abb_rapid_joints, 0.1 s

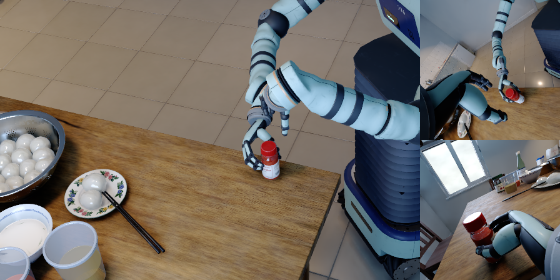R joints 74 23 -60 78 -137 19 -95, 603 167 50, -16 93 -34, 99 16 -1, 36, tips 13 13 105, 18 62 105, 3 62 105. L joints 91 63 -35 72 153 -121 -12, 599 239 244, 3 -1 -100, 0 100 -1, 61, tips 13 -3 105, 18 -76 106, 3 -76 105. Torso joints 116. Camera 965 1173 1188, -16 -70 -70, -93 35 -14
T_ROB_R: MoveAbsJ [74.2,23.2,-60.0,78.1,-137.5,18.8,-95.1], vmax, fine, tool0;
T_ROB_R: g_MoveTo 36.1;
T_ROB_R: Set_thumb [13.0,13.3,104.8];
T_ROB_R: Set_index [17.5,61.5,105.3];
T_ROB_R: Set_middle [3.1,62.5,105.1];
T_ROB_L: MoveAbsJ [90.8,63.0,-35.0,72.0,153.4,-121.1,-12.0], vmax, fine, tool0;
T_ROB_L: g_MoveTo 60.6;
T_ROB_L: Set_thumb [12.7,-2.8,104.6];
T_ROB_L: Set_index [17.7,-75.9,105.8];
T_ROB_L: Set_middle [3.1,-76.0,105.3];
Set_torso [116.3];

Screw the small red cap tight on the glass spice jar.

T_ROB_R: MoveAbsJ [74.2,23.2,-59.9,78.1,-137.6,18.9,-95.1], vmax, fine, tool0;
T_ROB_R: g_MoveTo 20.6;
T_ROB_R: Set_thumb [15.2,37.3,99.4];
T_ROB_R: Set_index [16.8,47.0,101.6];
T_ROB_R: Set_middle [3.3,55.6,103.3];
T_ROB_L: MoveAbsJ [90.8,63.2,-35.0,71.9,153.6,-121.4,-12.0], vmax, fine, tool0;
T_ROB_L: g_MoveTo 60.8;
T_ROB_L: Set_thumb [12.5,-2.9,104.6];
T_ROB_L: Set_index [17.7,-76.4,105.7];
T_ROB_L: Set_middle [3.6,-76.7,105.3];
